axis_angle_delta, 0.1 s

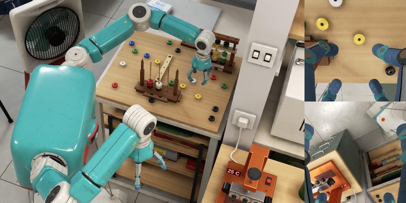R 349 -297 1197, 0 0 -100, 0 100 0, 126, tips 0 -73 123, 72 0 123, 0 72 123, -72 0 123. L 564 372 900, -1 0 -100, 89 46 -1, 62, tips 0 38 123, 38 0 123, 0 -37 123, -37 0 123. Base. Camera 402 -1031 2349, -2 65 -76, 100 6 3

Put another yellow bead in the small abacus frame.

right position: 0.0 0.0 0.0
left position: 0.6 0.0 -3.8; rotation: -0.07 -0.99 0.08 0.3; gripper: 6.1; thumb: 0.0 0.0 0.1; index: 0.0 0.0 0.0; middle: 0.0 0.0 0.0; ring: 0.0 0.0 0.0
base: 0.0 0.0 0.0
